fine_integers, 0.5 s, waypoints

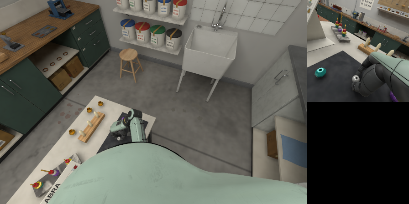R 489 100 21, -23 12 -97, 46 89 0, 10, tips 19 35 148, 21 76 150, 8 52 86, -13 48 76. Base. Camera 98 -23 953, 53 -18 -83, -32 -95 0
48941,9968,2124,-6770,-28039,-941,962,1950,3510,14810,2092,7611,14980,838,5153,8597,-1329,4837,7564,0,0,0

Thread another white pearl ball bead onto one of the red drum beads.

48982,10061,3486,-6803,-28069,-890,0,1956,4092,14741,2165,7035,14896,843,5293,8030,-1334,4991,7170,35,-1,-1
